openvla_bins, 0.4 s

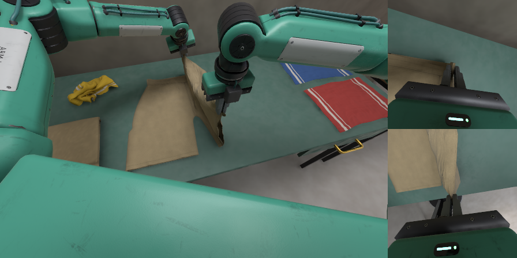R 78 -57 447, 0 52 85, 97 -22 13, 4. L -49 -357 737, 5 3 100, 95 -31 -4, 9. Base. Head 10 58. Camera 1385, 0 -53 -85

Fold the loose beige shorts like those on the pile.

104 132 122 128 128 128 0 114 130 124 128 130 125 10 128 128 128 128 128
